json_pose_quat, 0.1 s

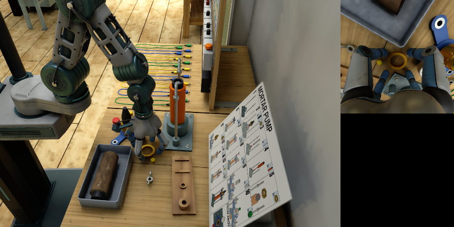R 457 -118 29, 0 0 -100, 35 94 0, 72, tips 0 -45 157, 46 0 157, 0 46 157, -46 0 157. Base. Camera 542 -793 794, 0 74 -67, 100 -1 -1
{"arm": {"position": [0.457, -0.118, 0.029], "rotation": [0.002, -0.180, -0.984, 0.001], "gripper": 0.072, "thumb": [0.000, -0.045, 0.157], "index": [0.046, 0.000, 0.157], "middle": [0.000, 0.046, 0.157], "ring": [-0.046, 0.000, 0.157]}, "base": [0.000, 0.000, 0.000]}

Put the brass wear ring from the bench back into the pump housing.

{"arm": {"position": [0.456, -0.118, 0.017], "rotation": [-0.001, -0.180, -0.984, 0.002]}}
